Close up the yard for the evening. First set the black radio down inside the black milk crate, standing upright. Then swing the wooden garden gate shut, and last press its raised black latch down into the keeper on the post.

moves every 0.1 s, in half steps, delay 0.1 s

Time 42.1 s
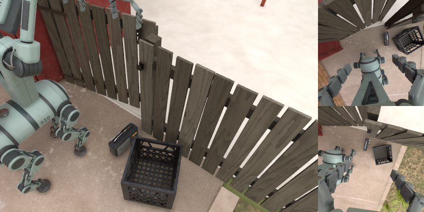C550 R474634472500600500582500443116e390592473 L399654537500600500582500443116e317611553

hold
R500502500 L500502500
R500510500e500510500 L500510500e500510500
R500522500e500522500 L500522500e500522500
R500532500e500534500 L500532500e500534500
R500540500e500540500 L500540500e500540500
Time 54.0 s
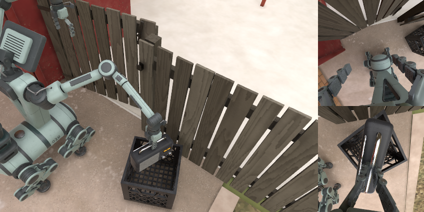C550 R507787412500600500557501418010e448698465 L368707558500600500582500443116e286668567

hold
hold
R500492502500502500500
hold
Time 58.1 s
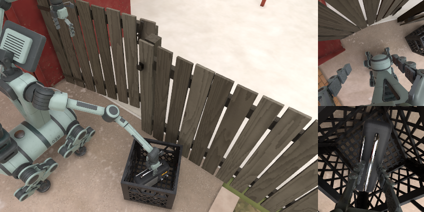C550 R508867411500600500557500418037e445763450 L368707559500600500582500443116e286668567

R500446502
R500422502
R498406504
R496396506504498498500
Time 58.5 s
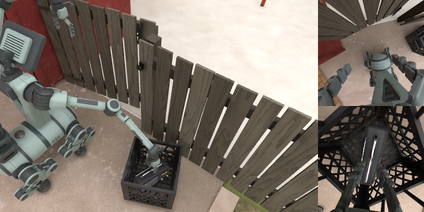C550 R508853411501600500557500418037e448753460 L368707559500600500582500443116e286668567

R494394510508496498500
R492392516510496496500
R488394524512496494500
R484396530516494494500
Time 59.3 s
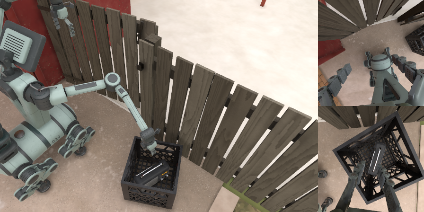C550 R502807422510598519563508423038e447719476 L368707559500600500582500443116e286668567

R475408554520492490500e480432526
R473410558520492488500e474436530
R471412560522490488500e472436526
R471414562522490486500
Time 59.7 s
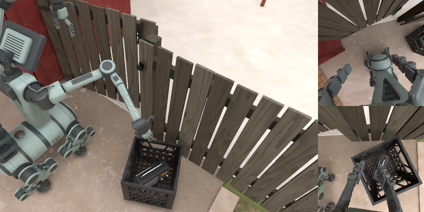C550 R497787434518592533568513428040e441704483 L368707559500600500582500443116e286668567

R471416566522490486500
R469416570522492486500
R469418570522492486500
R469418570522490484500
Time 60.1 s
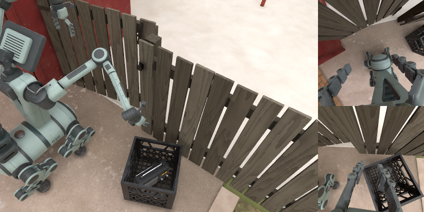C550 R490768448526583549574515435040e432690489 L368707559500600500582500443116e286668567

R469420572522490484500
R471422574522492482500
R471424574522492482500
R469424574522492484500e432432505
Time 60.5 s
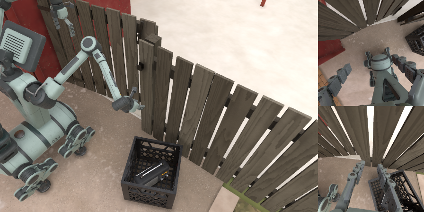C550 R483750464533570563580515442040e419678494 L368707559500600500582500443116e286668567

R469424576520494484503e424430501
R471426578520494482500
R471430578520494482500
R471430580520494482500
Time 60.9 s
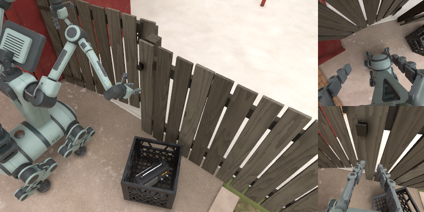C550 R477734481538555574584512448042e402666497 L368707559500600500582500443116e286667567

R475434574518494484500e422468505
R485458546e444456477
Re475452460
Re491454452
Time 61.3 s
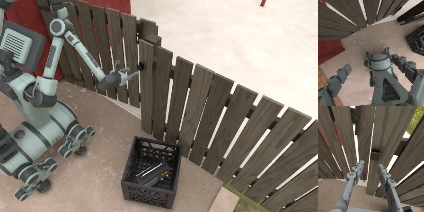C550 R472723493541544580587509451043e390661496 L368707559500600500582500443116e286668567

Re493458448
R498496506502500498500e487462452
R489470536508498492500e462474477
R481444568512498488500e436490507
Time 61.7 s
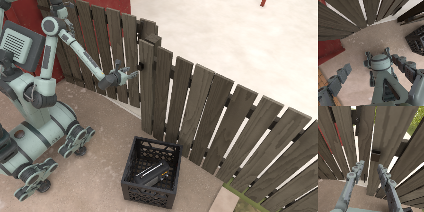C550 R472722495541541581587509452043e385650485 L368707559500600500582500443116e286668567

R477436584514498486500e422498517
R479436588514498484500e426490497
R483440590514498486500e436484479
R487442590512498488500e448484475
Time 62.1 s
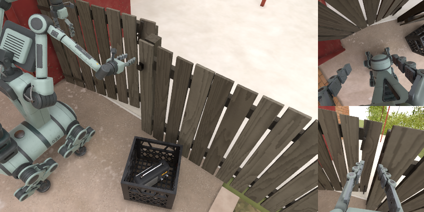C550 R468708513543528586589504454043e369648485 L368707559500600500582500443116e286668567

R495454586510498490500e466490482
R501462578508498490500e484496492
R505478560506498494500e496502504
R507490542504500496500e504506510
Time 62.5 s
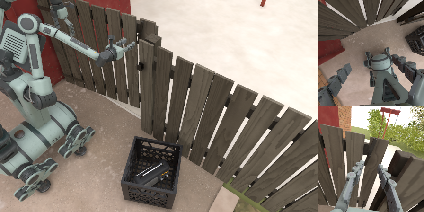C550 R467699530544520588589501455043e364647483 L368707559500600500582500443116e286668567

R506498520e504504508
R502500506e502502504
hold
hold
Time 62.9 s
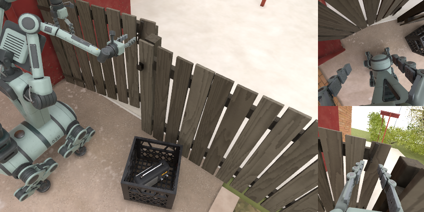C550 R468698535544517588589500455043e365648484 L368707559500600500582500443116e286668567

hold
hold
R502502498
hold
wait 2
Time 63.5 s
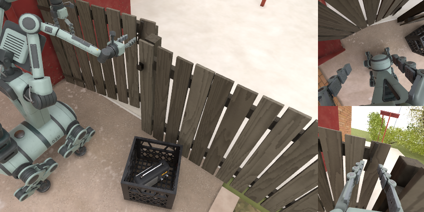C550 R468698535544517588589500455043e365648484 L368707559500600500582500443116e286668567

R508506516502498500500e518496494
R520512534e532500500
R529518550500496500500
R533520560500494498496e548512517
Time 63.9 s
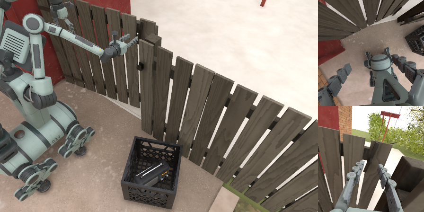C550 R472700542542517589590500457043e371649485 L368707559500600500582500443116e286668567

R533520560e546514515
R527518556500498500494
R519512544
R512508530
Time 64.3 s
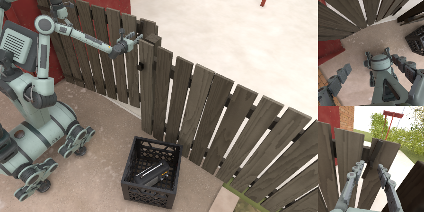C550 R478704554541517590591500459037e379652489 L368707559500600500582500443116e286668567

R506504514500502500463
R502502506
hold
hold
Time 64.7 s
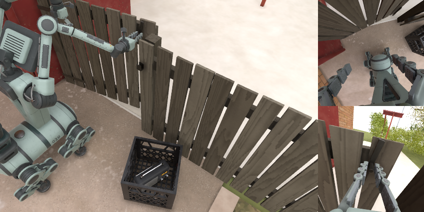C550 R479705556541517589591500458014e380653490 L368707559500600500582500443116e286668567

R500500500
hold
hold
R490500484
R478500466
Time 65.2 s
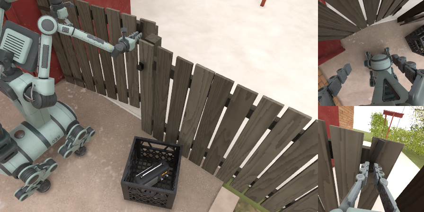C550 R479705556541517590591500458013e380653490 L368707559500600500582500443116e286668567

R467500448
R461500437
R455500433
R453500431e472476466
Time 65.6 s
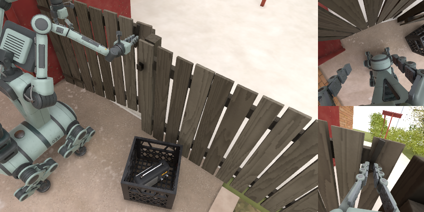C550 R471705543542517589590500457013e372649486 L368707559500600500582500443116e286668567

R451500433
R451500435
R455500445
R463500455
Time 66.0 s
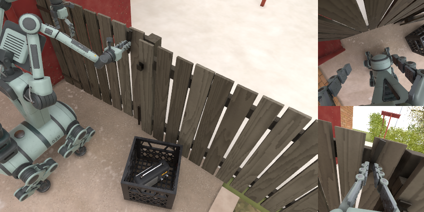C550 R461705529543517588590500456015e364645479 L368707559500600500582500443116e286668567

R470500468
R476500474
R480500480
R484500482
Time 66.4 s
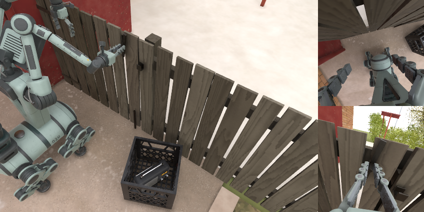C550 R455705521544517588590500456016e359644477 L368707559500600500582500443116e286668567

R490500490
hold
hold
R508506482e534488482
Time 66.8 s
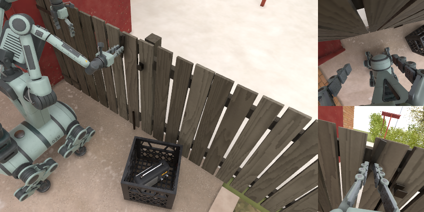C550 R454705520543517589590500456016e359644476 L368707559500600500582500443116e286668567

R524514472e558486481
R538524467
R540534467e578506509
R538546469e580520529
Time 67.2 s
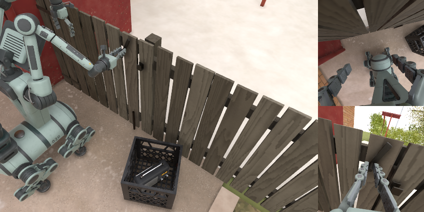C550 R460708516542517589590501457017e372643475 L368707559500600500582500443116e286668567

R532552472e580522523
R524558480
R518560484
R508554492
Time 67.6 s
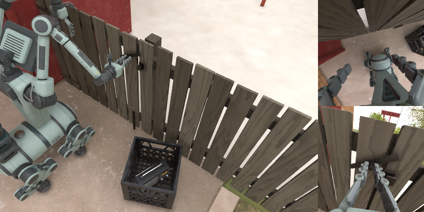C550 R466718511542516589590500457016e387647479 L368707558500600500582500443116e286668567

R504548496
R500540498
R498534498
R498524500
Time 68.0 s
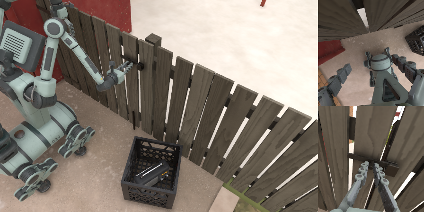C550 R467726510543515589590500457016e395650480 L368707558500600500582500443116e286668567

hold
hold
hold
R498512498494496504515
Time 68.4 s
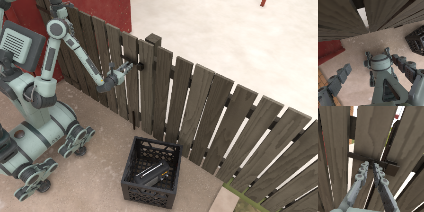C550 R467726510543514589590499457016e395651480 L368707558500600500582500443116e286668567

R498502498
R496500498496496504500
R494500494498496502516
R488500486
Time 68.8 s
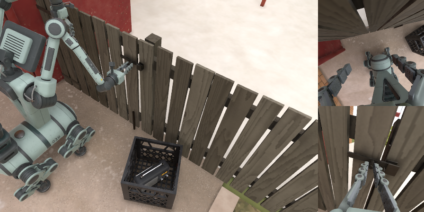C550 R467726510543516589590500457018e393650480 L368707559500600500582500443116e286668567

R486500478500498502513
R481496462500498502500
R479494446500496500503
R501498426500490500500
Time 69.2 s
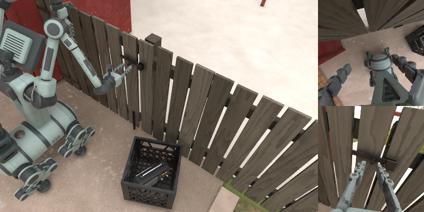C550 R462725501540517590591500459037e395648476 L368707559500600500582500443116e286668567

R525504410500484500503
R535506408500480500500
R533504418500482500500e577516435
R527504436500488500500
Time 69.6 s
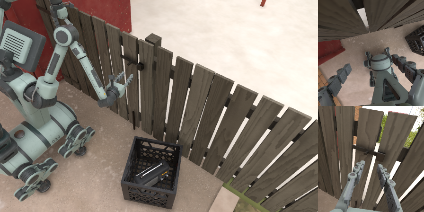C550 R468726483528517594596500471040e412651463 L368707559500600500582500443116e286668567

R519502456500492500500
R510502480
hold
R500500500
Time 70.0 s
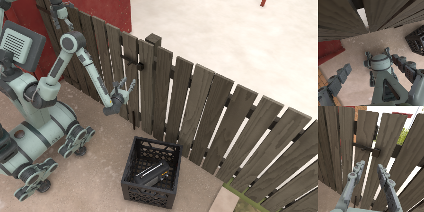C550 R471726477525517595597500475040e417652459 L368707559500600500582500443116e286668567

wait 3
R500500502
hold
R500500502
hold
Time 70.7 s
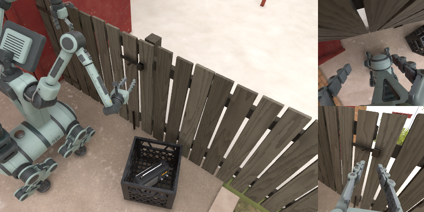C550 R471726477525517595597500475040e416652459 L368707559500600500582500443116e286668567

hold
hold
hold
hold
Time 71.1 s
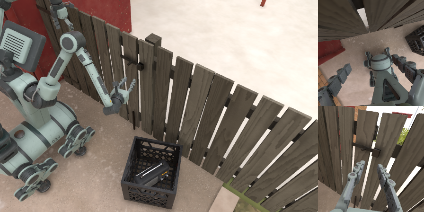C550 R471726477525517595597500475040e416652459 L368707559500600500582500443116e286668567

hold
hold
hold
hold
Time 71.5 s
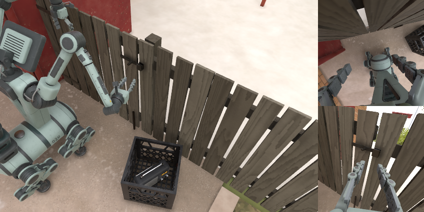C550 R471726477525517595597500475040e416652459 L368707559500600500582500443116e286668567

done
